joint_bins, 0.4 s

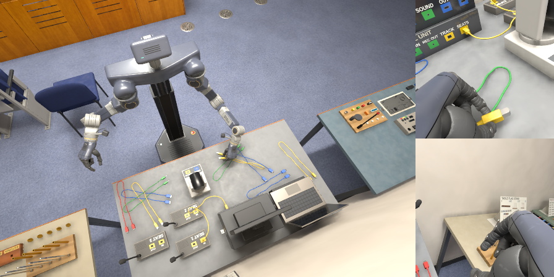R joints 91 68 -44 121 49 -92 53, 411 -470 429, 47 -3 -88, 61 -72 34, 16, tips 15 25 125, 15 69 126, 7 44 74, -10 40 66, -21 39 59. L joints 62 30 -57 79 60 -70 -19, 508 239 62, -12 -40 -91, -96 28 1, 1, tips 15 -36 124, 16 -60 125, 7 -44 64, -10 -41 58, -21 -40 52. Torso joints 663. Base. Camera 941 -62 1477, -39 16 -90, 38 92 0

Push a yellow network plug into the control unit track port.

128 128 128 128 128 128 128 42 128 128 128 128 128 128 128 128 128 128 128 128 128 128 128 106 149 141 151 79 106 255 0 129 124 126 128 133 126 128 128 127 128 127 127 128 127 127 128 128 128 128
